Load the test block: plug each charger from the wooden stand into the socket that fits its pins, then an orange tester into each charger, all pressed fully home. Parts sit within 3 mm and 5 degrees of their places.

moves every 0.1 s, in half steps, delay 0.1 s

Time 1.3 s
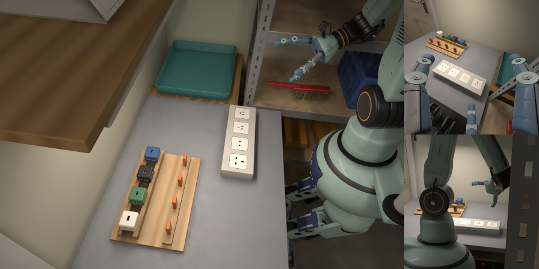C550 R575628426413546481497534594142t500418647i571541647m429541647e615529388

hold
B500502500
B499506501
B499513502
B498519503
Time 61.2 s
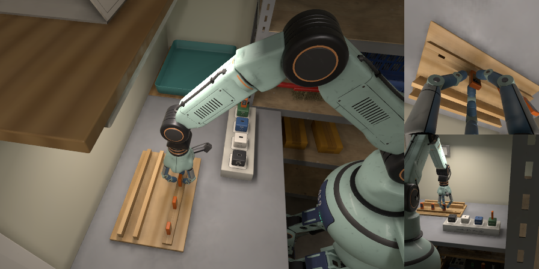C550 R487689356500600500486500401019t500484646i515508647m483510646e549564346

Rt500504500i496498500m504497500
Rt500501500i497499499m502499499
Rt500506497i490495494m508496495
Rt500512494i483491489m516491490
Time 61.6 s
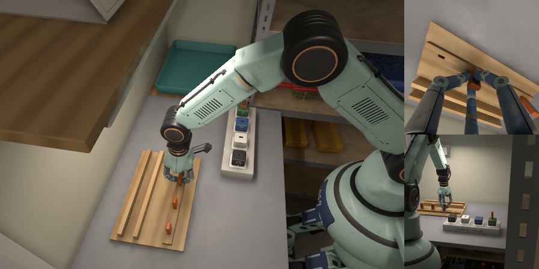C550 R487689356500600500486500401010t500488646i512506647m488507647e549564346

Rt500515491i478488485m520489486
Ri479489486
Rt500510494m520492488
Rt500508495i479493487m520494488
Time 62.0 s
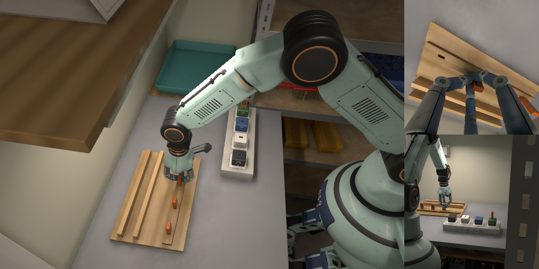C550 R487689356500600500486500401003t500494643i510503645m489503645e549564346

Ri478493487
hold
R500496500t500508496
R500478500
R501454502499502503500m521495488
R505424504501514509500i477494486
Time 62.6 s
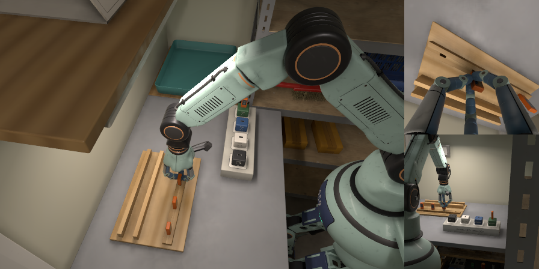C550 R487685356500600500486500401003t500494643i510503645m489503645e549563346

R514402508502526520500
R529392520504534533500
R542398535503542543500t500507496
R560414553500548547500m522495487
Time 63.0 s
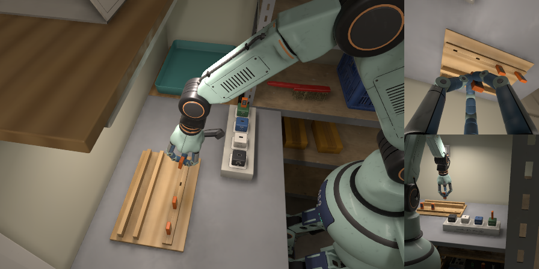C550 R490664360480598504465497406002t500495643i510504645m489504645e565548345

R573438566497552542500i476494485
R580464573494556529500
R583484578490558518500t500506496i477495486m522496487
R583496583486560508500
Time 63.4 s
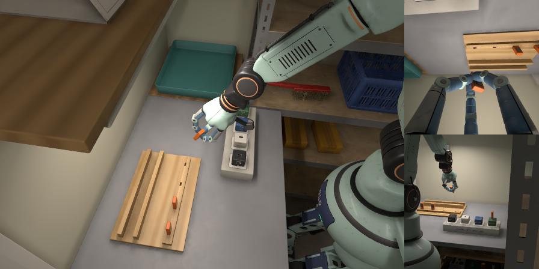C550 R506652375457589515434480428002t500495643i510504645m489504645e588534343

R585500586485562502500
R585506586479560489500m522496488
R583512587474558476500t500505497
R579520588470554467500i476495486
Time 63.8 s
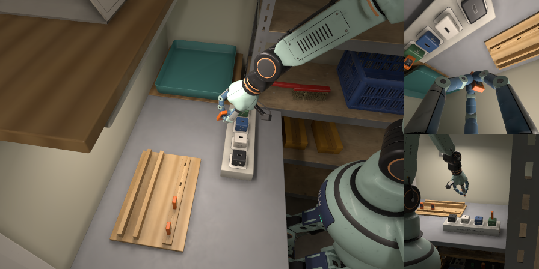C550 R527652396471594518407476474003t500495643i510504645m489504645e595532346

R575528585467550461500m522496487
R568540573471542464500
R554550558479532473500
R533556536487522482500t500504498
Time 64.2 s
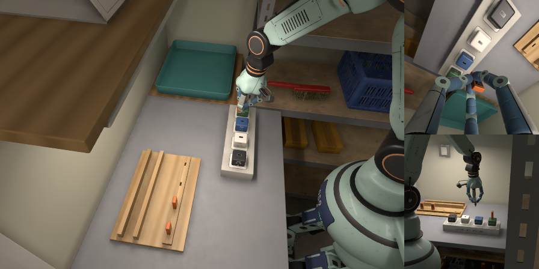C550 R541659410496600504400495505003t500494643i510504646m489504645e589537357

R515554517495514491500i476495485
R504540507m523497487
R501522502
R500512500i475496485
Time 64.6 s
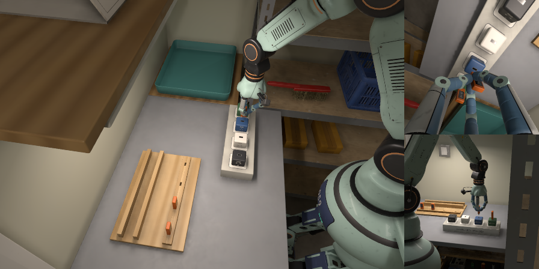C550 R545669413501600500401501515003t500494643i510504645m489504645e583543366

Rt500504498
Rt500503498
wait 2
R502504499500502507500
R503510498499502514500t500503499
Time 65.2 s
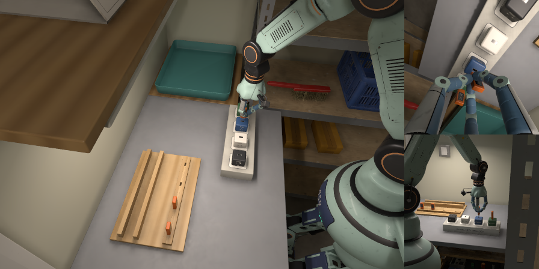C550 R545670413501600500401501514003t500494643i510504646m489504645e582543367

R506512499499502517500m523498487
R505510501500502516500t500502499
R503510501
R502510499
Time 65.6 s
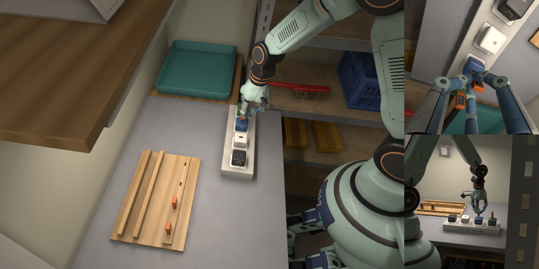C550 R545672413490599500402490516003t500494644i510504646m489505645e584542367

R500512500501500502500
R500514500
R500514500
R500516500
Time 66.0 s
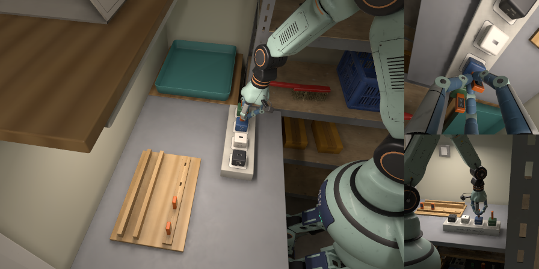C550 R546674413488599501402488516003t500494644i510504645m489504645e583543368

R498518501
R498518501i475497485
R498518501
R497514499
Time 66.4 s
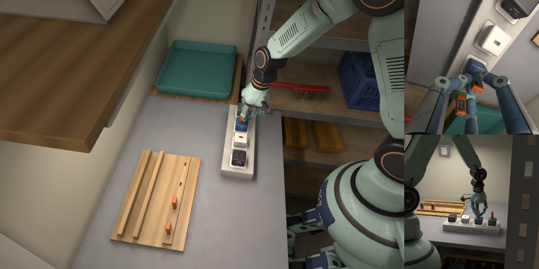C550 R546676413488599501402488516003t500494644i510504645m489504644e583544369

hold
hold
R500506500
R500502500i475497486
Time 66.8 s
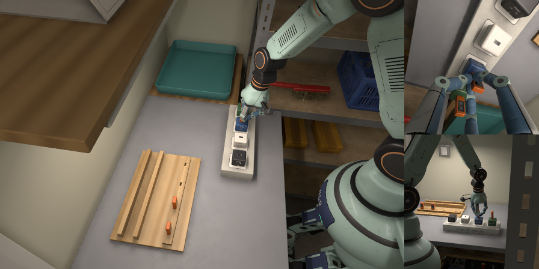C550 R545676413488599501402488516003t500494644i510504644m489504644e583544369

R500500500
R500498500
R500498500
hold
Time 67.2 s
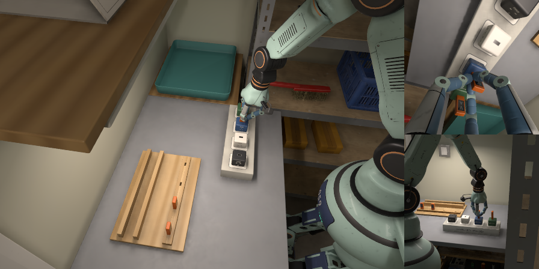C550 R545676413488599501402488516003t500494644i510504645m489505645e583544369

hold
R500500500t500501500i488496494m512497495
R500498500t500499500i499500500m501500500
R500480500t500498500i502501500m498501500
R497458495500498500500t500496500i503503500m497503500
R483440475504490502500t500487501i508506500m491506500
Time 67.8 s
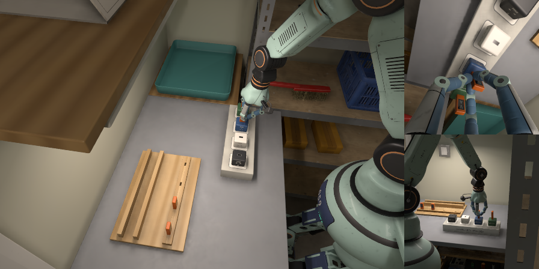C550 R545674413488599501402488516006t500493644i512504646m487505646e584543368

R463434450510478505500t500475502i519513500m478514500
R444446427521468511500t500472502i522514501m477515500
R433464412526462517500m485510501
R431478409526456517500t500490501m495504501
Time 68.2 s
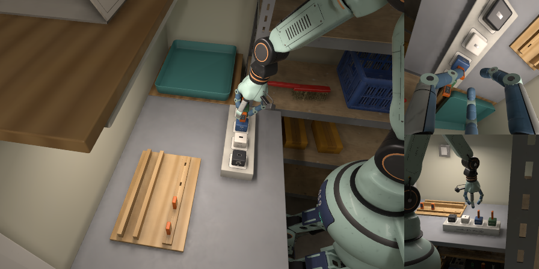C550 R536660401481598510402482496057t500465646i531517646m466519646e591534352

R427486406525448518500i503502500
R426492405520444514500
R427494406515442505500
R424498406513442499500
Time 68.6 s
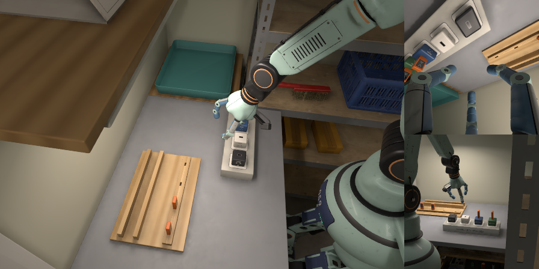C550 R522657383467593516412476460066t500459647i536520647m464521647e592533345

R421500405512440497500
R422502407507442489500
R422508407506442480500
R422518409503446470500
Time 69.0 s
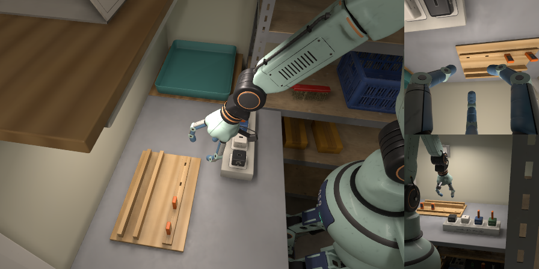C550 R503657360467594508441486421066t500459647i536521647m464521647e582537341

R423530411501450462500
R431546420498456462500
R441560433496462467500
R461566456499472479500
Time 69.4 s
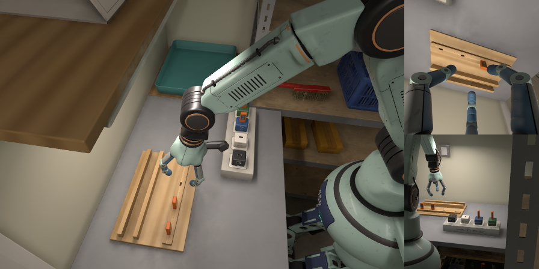C550 R488666342493600501471499404066t500459647i536521647m464521647e559552338

R479562477500480488500
R492546491
R499530498498496501500
R500514500
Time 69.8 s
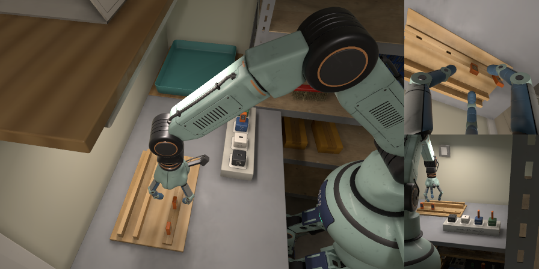C550 R484677337501600501483501401066t500459647i536521647m464521647e552559336

hold
R500500500
hold
R500502500t500507500i495497500m505497500
R500514500t500513500i490494500m511494500
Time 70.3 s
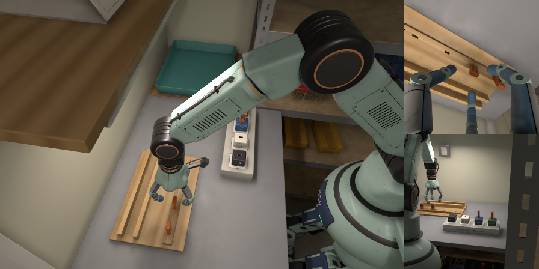C550 R484679337500600500484500401064t500461647i535520647m465520647e551560336

R498528501500498500500t500513500i490494500m511493500
R498536501t500513500i490494500m511493500
R499538498t500513500i490494500m511493500
R500528500t500513500i489494500m511494500
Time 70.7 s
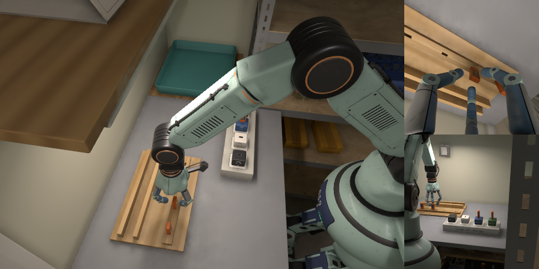C550 R484686337500600500485500401032t500478647i522513647m479512647e548564336

R500518500t500511500i489494500m512493500
R500510500i490494500m506497500
Ri495497499m506497499
Rt500504498i496498498m505497497
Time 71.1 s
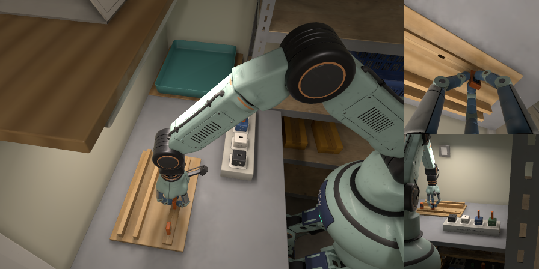C550 R484688337500600500485500401011t500488647i512507647m488507647e547565337

Rt500509495i490495493m512493493
Rt500511494i486493492m514492491
Rt500508496i489494494m511494494
Rt500507496i487494492m514494492
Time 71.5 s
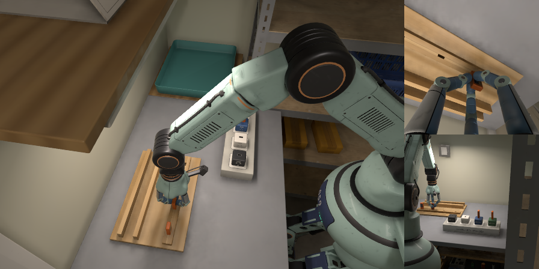C550 R484688337500600500485500401004t500494644i511505646m489504646e547565336

Ri486494492m516495492
Ri486495492
Rt500506497i485495492
Rm516496491
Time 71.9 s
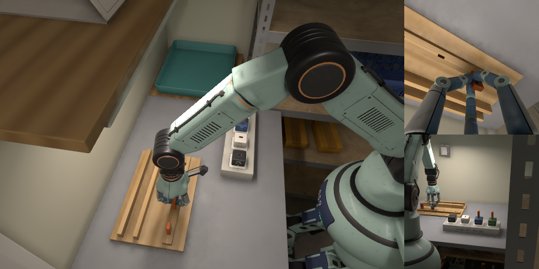C550 R484688337500600500485500401004t500494644i511505645m490504646e547565336

hold
R500496500i485496492
R500478500t500505497m516497492
R501454502501502502500
R507424503501512509500
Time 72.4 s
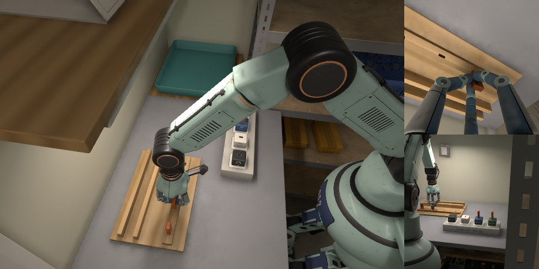C550 R484685337500600500485500401004t500494644i511505645m490504646e549562336

R515402510498526520500t500504498m516497492
R528392523497536534500m517497491
R543398537495542543500
R561414554495548545500t500505497i483496491m518497490
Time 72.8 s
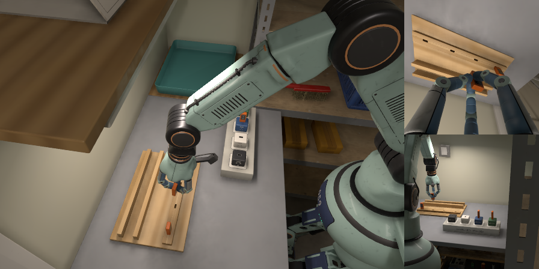C550 R486667339485599501469496405004t500494644i511505645m490504646e563548337

R573440566493550542500t500506497i482495490m520496489
R581464575490556530500t500508496i480494489m521495488
R584484580486558516500i479494488m522495487
R583496583483558506500
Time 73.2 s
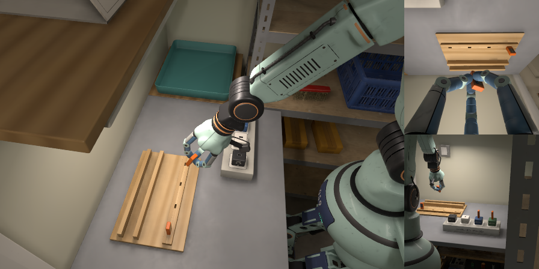C550 R501652353457590507438476425003t500494644i511505645m490504646e589534339

R585502586483560499500t500506496i481495489m521496488
R582506586482560485500t500505497i482495490m520496489
R581510587479558473500i482496490
R575518585476554461500
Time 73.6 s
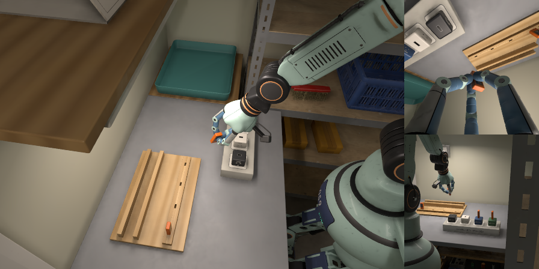C550 R522652374465593514410471469003t500494644i511505645m490505646e598531341

R573528582475548455500i481495489m521496488
R565540573478540460500i480495489
R551550558482532471500
R532556537490522483500
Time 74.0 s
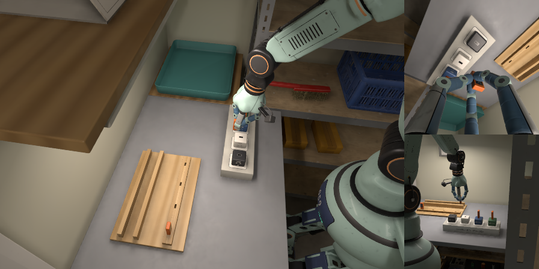C550 R538659390496600503400495505003t500495644i511506645m490505646e588535352

R516554518497514490500t500502499i483497491m519498490
R506538506t500501500i485498493m517498492
R500524500t501500500m516498492
R499512498i483498492
